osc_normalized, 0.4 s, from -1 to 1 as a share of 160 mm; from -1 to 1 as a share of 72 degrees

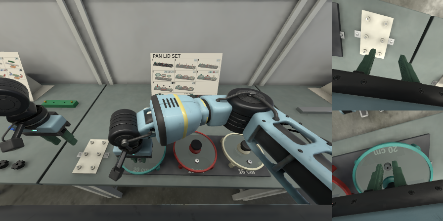R 340 100 64, 1 0 -100, 2 100 0, 21. L 380 370 126, 0 0 -100, 2 100 0, 52. Base. Head 0 46. Camera 179 0 496, 70 0 -72, 0 -100 0

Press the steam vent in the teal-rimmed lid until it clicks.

[0.000, -0.001, 0.057, 0.000, 0.000, 0.000, 0.61, 0.000, 0.000, 0.000, 0.000, 0.000, 0.000, 0.05, 0.000, 0.000, 0.000, 0.000, 0.000]
